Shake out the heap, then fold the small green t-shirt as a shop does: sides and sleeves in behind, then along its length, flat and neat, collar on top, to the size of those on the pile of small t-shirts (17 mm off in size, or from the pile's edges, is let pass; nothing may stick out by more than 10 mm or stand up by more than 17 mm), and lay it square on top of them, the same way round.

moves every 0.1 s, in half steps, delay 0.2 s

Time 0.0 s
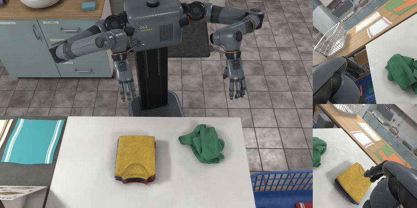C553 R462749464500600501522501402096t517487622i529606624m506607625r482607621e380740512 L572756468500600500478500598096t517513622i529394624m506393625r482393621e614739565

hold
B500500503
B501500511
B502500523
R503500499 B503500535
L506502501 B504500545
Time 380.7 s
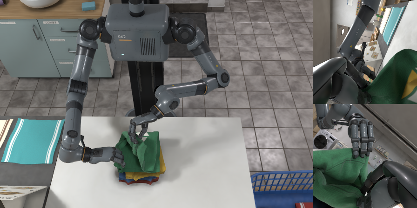C553 R452793397555584499584445498000t518536624i524551621m506548618r486566621e395773482 L469778415477572434594534505000t515463624i524449625m506448626r487452621e567778501

R523506499499500511500 L504500502
R522508501500500509500
R520508501500500509500 L502500501
R518510500500500509500e500494496 L502500501
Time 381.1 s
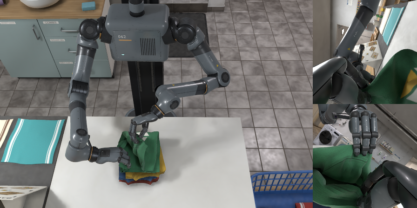C553 R457795397547588499588453499000t518536624i524551621m506548618r486566621e397772480 L470778416477572434594534505000t515463624i524449625m506448626r487452621e568778501

R516508500501500507500 L503500504
R512506499500500504500
R509506500500500504500
hold
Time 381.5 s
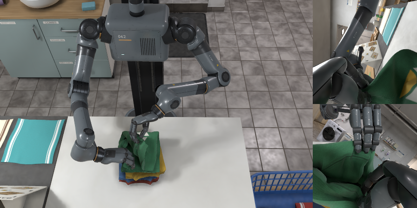C553 R461796397542591500591458499000t518536624i524551621m506548618r486566621e398771479 L470779416477572434594534505000t515463624i524449625m506448626r487452621e568778502

hold
hold
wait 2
Rt500498500i501511503m500513506r499511500
Rm500512505
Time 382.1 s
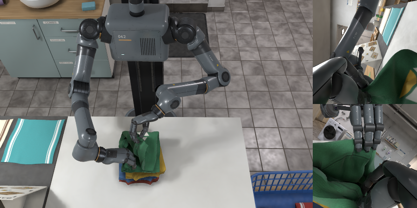C553 R462797397541591499591459499000t518536624i524551621m506548618r486566621e399771479 L470779416477572434594534505000t515463624i524449625m506448626r487452621e568778502

Ri501512503m500512504r499512500
Ri501512502m500511502r499511500
Ri501512502m500511502
Ri501511501m500511502
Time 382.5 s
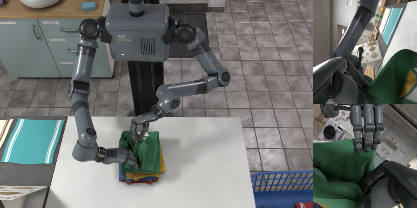C553 R462797397541591499591459499010t518535624i525562624m506561623r485578621e399771479 L470779416477572434594534505000t515463624i524449625m506448626r487452621e568778502

Ri501511500m500511501
Ri501510499m500511500
Ri501510500m500511500
Ri501506500m500509500
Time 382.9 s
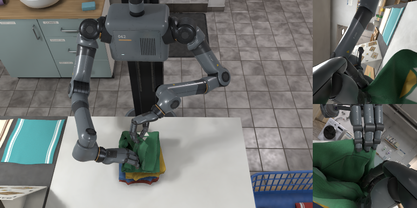C553 R462797397541591499591459499025t518535624i526577625m506575625r484585621e399771479 L470779416477572434594534505000t515463624i524449625m506448626r487452621e568778502

hold
hold
hold
R500500500501500498500
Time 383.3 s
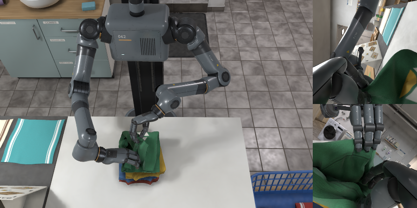C553 R462797397541591499591459499034t518534624i527584625m506585625r484585621e399771479 L470779416477572434594534505000t515463624i524449625m506448626r487452621e568778502

R500500500500500496500
R498500499498500495500
R499500497499500493500
R499500497499500493500
R500500496500500491500
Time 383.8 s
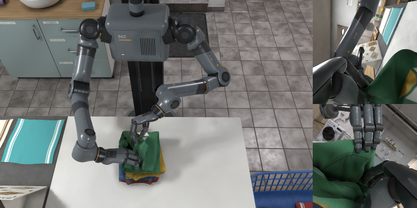C553 R461797397543590499590457499034t518534624i527584625m506585625r484585621e399772479 L470779416477572434594534505000t515463624i524449625m506448626r487452621e568778502

R498500495501500489500
R499498493501500489500
R498500492498500490500
R498500492498500490500
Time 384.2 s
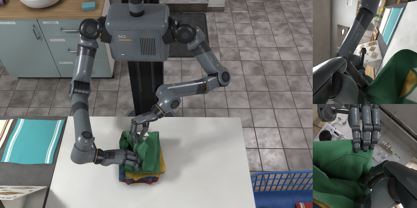C553 R462797396549587499587451499034t518534624i527584625m506585625r484585621e399772479 L470779416477572434594534505000t515463624i524449625m506448626r487452621e568778502

R498502490501500489500
R501500489501500489500
R502500488499500488500
R504500488498500490500
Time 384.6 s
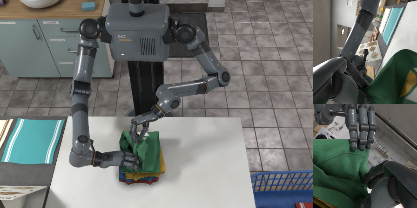C553 R461797394556583499583444499034t518534624i527584625m506585625r484585621e401771478 L470778416477572434594534505000t515463624i524449625m506448626r487452621e568778502

R512500490500500491500
R521500491499500493500
R528500494498500495500
R531502496
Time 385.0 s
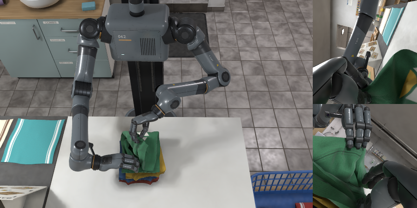C553 R463797392562578499578438499034t518534624i527584625m506585625r484585621e403769475 L470779416477572434594534505000t515463624i524449625m506448626r487452621e568778502

R530500498501500498500
R528498499
R522498498
R517496498
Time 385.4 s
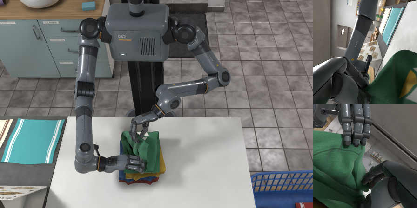C553 R469797391564577499577436499034t518534624i527584625m506585625r484585621e407768474 L470779416477572434594534505000t515463624i524449625m506448626r487452621e568778502

R512492499
R509490500
hold
hold
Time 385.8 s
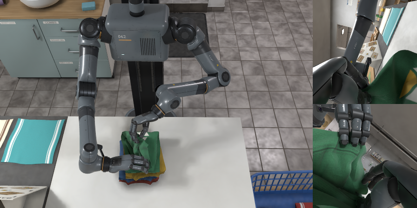C553 R473796390564577500576436499034t518534624i527584625m506585625r484585621e409767473 L470779416477572434594534505000t515463624i524449625m506448626r487452621e568778502

hold
hold
hold
hold
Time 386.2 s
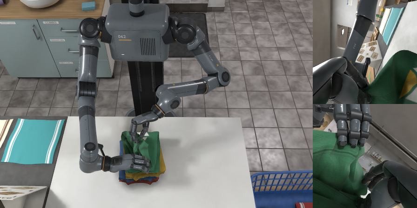C553 R474795390564577500577436499034t518534624i527584625m506585625r484585621e409767473 L470779416477572434594534505000t515463624i524449625m506448626r487452621e568778502

R497502501
R495506502
R491508504
R487508507
R486506509
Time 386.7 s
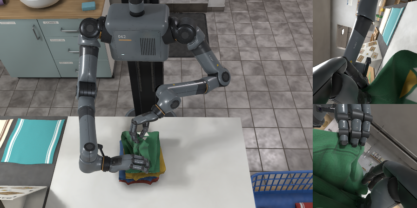C553 R473796390564577499577436499034t518534624i527584625m506585625r484585621e409767473 L470779416477572434594534505000t515463624i524449625m506448626r487452621e568778502

R485502510
R484502512
R484502512
R484500509
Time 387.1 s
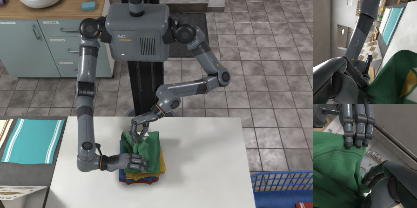C553 R470797392564576499576436499034t518534624i527584625m506585625r484585621e407769475 L470779416477572434594534505000t515463624i524449625m506448626r487452621e568778502

R484500509
R489498508
R492498507
hold
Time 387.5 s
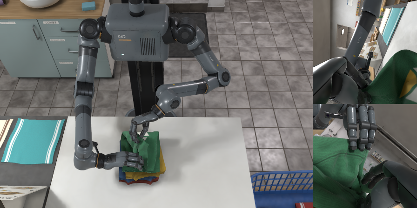C553 R467797394564577499577436499033t518535624i527584625m506585625r484585621e404772478 L470779416477572434594534505000t515463624i524449625m506448626r487452621e568778502

R497500501
hold
hold
hold
hold
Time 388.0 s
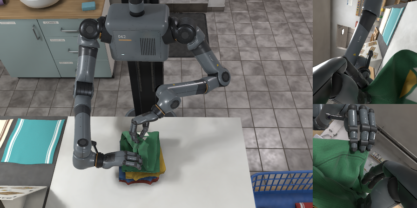C553 R466797395564576499576436499033t518535624i527584625m506585625r484585621e404772479 L470779416477572434594534505000t515463624i524449625m506448626r487452621e568778502

R497492501
R494484503
R488480505
R483478507499500502500
R475478505
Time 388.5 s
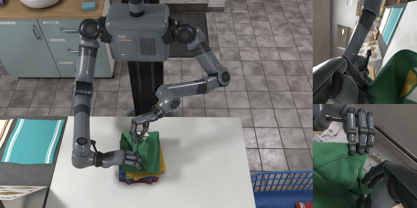C553 R465795395564577499577436499034t518535624i527584625m506585625r484585621e403773479 L470779416477572434594534505000t515463624i524449625m506448626r487452621e568778502

R468480505501500503500
R461484504501500503500
R461490504500500504500
R461494504500500504500
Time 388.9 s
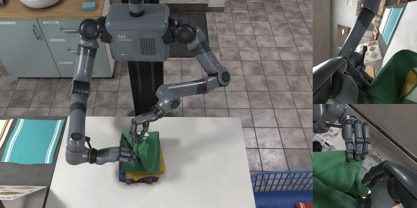C553 R459790396563578499578437499034t518534624i527584625m506585625r484585621e399773480 L470779416477572434594534505000t515463624i524449625m506448626r487452621e568778502

R463498505500500504500
R461500504500500504500
R461502504502500505500
R464504504
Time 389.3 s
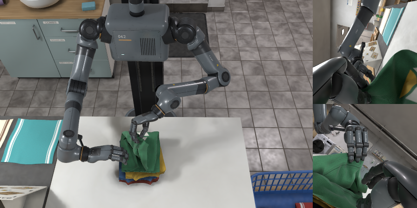C553 R450789397560580499580440499034t518534624i527584625m506585625r484585621e395773482 L470779416477572434594534505000t515463624i524449625m506448626r487452621e568778502

R469504504501500503500
R475504505
R480504503501500503500
hold
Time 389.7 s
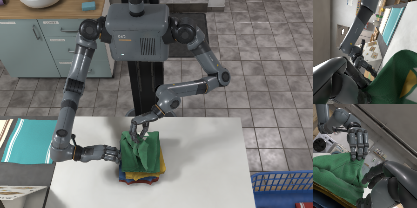C553 R442790398558581499581442499034t518534624i527584625m506585625r484585621e392772483 L470779416477572434594534505000t515463624i524449625m506448626r487452621e568778502

R497500501
hold
hold
R493500501t499499500i500498500m500497500r500497500
R486500501i499493500m500491500r501492500
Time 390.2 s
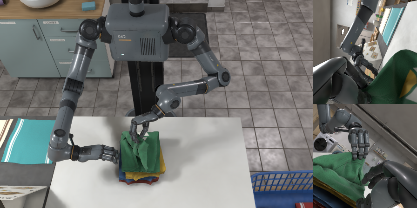C553 R440791399557582499582443498034t518534624i527584625m506585625r484585621e390772483 L470779416477572434594534505000t515463624i524449625m506448626r487452621e568778502

R477500501i499489500m500488500r501488500 L499500497503500499500
R471498503i499489500m500488500r501488500 L497498494505500496500
R468498505500502500500i499487499m500487499r501488500 L494498490506500492500
R465500506i499486500m500487500r501488500 L494500490510500490500
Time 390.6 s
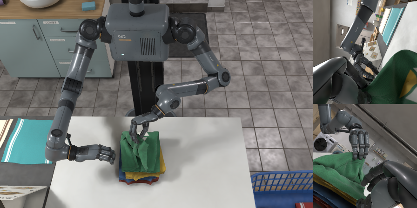C553 R437791399558582499582442498026t517534624i526576625m506576625r485575621e389772483 L470779416478573435594533505000t515463624i524449625m506448626r487452621e568777501

R465500506500502500500t500504498i500497499m500499499r500495500 L493500487511500488500
R464500508t501515495i500493498m500498499r500496500 L492500485511500488500
R465500511500502500500t500499500i500496500m500496500r500497500 L490498485513498484500
R467500512t500506498i499493499m500495500 L489498483514498482500
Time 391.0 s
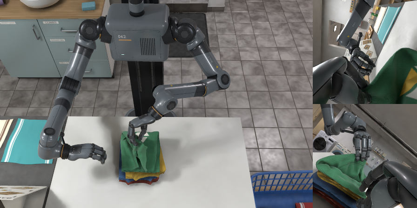C553 R429790400558582498582442497013t517536623i525565625m506565624r486564621e386772485 L469779413484579441597525507000t515463624i524449625m506448626r487452621e567775494

R467502512500504500500t502515493i499488496m500493498e478500516 L487500482514500482500
R468502513500504500500t499494501i500500501m500498500 L487504482517500482500
R474504515500506500500i500503502 L487504482517500482500
R475504516500506500500 L487506482515500481500
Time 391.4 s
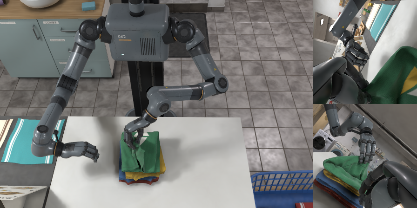C553 R422791402557582497582443495000t518546620i524556623m506560623r486561621e382772488 L467779410495586449599512510000t515463624i524449625m506448626r487452621e562770484

R481504515500504500500 L487508482515498481500
R487504511500502500500 L487512482517498482500
R493502505500502500500 L486512484516500483500
L486512484514500482500
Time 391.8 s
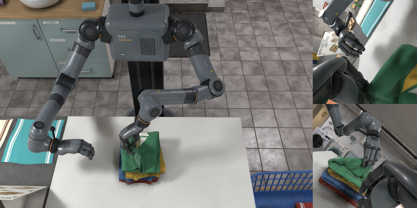C553 R417792406557582494581442492010t516534623i525560625m506560624r486561621e379774493 L464782406508591460599496511000t514463624i524449625m506448626r487452621e555764473

R500500500 L486514484515500481500
L485514485517500482500
L487512486516498483500
L489512487514498482500
